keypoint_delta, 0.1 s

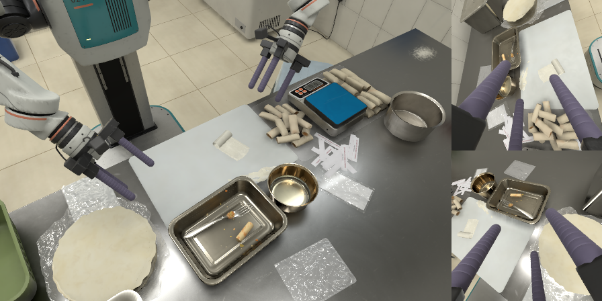R -195 607 371, 69 68 -24, 9 -41 -91, 90. L 110 580 641, -44 67 -60, -62 26 74, 79. Camera 797, 1 80 60, 100 -1 0

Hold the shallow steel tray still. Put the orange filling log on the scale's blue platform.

R514504510481514475495501497 L490508444521518513499517514
